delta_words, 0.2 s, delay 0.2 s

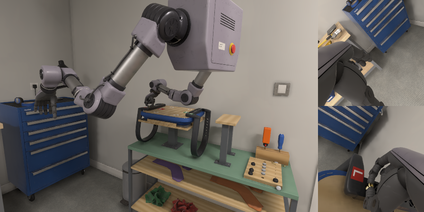R -73 249 1380, -3 100 3, -68 -4 74, 0, tips 16 34 108, 22 55 110, 5 44 68, -11 41 61, -27 39 55. L -534 197 846, 0 100 0, 71 0 -70, 96, tips 15 12 123, 26 -105 124, 5 -106 125, -16 -106 122, -40 -102 103. Base. Camera 1263, 0 17 99, 100 -2 0

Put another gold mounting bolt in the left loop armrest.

R down 2 away 1 tipaway 0 open 1t500499500i500501500m500500500r500500500l500500500 L right 0 B500500500
